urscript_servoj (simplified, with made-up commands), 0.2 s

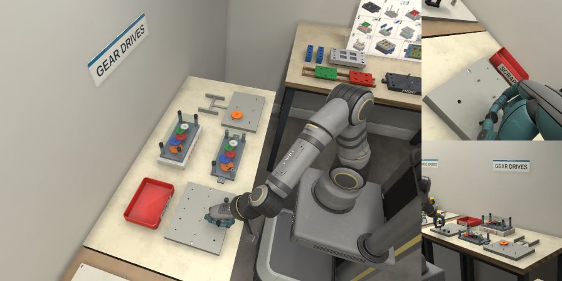R joints 15 17 68 117 -67 48 93, 405 265 30, 4 0 -100, 100 1 4, 3, tips 15 29 90, 15 50 92, 5 38 52. Torso joints 386. Base. Camera 317 586 791, 21 -62 -75, -95 -31 -1
servoj([0.2583, 0.2927, 1.1856, 2.0507, -1.1767, 0.8392, 1.6181])
rq_move(246)
set_thumb([0.015, 0.029, 0.090])
set_index([0.015, 0.050, 0.092])
set_middle([0.005, 0.038, 0.052])
set_torso([0.386])
set_base([0.000, 0.000, 0.0000])

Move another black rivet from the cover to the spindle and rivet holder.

servoj([0.2464, 0.3000, 1.1773, 2.0536, -1.1892, 0.8410, 1.6315])
rq_move(255)
set_thumb([0.016, 0.037, 0.087])
set_index([0.016, 0.042, 0.087])
set_base([0.000, 0.000, 0.0002])
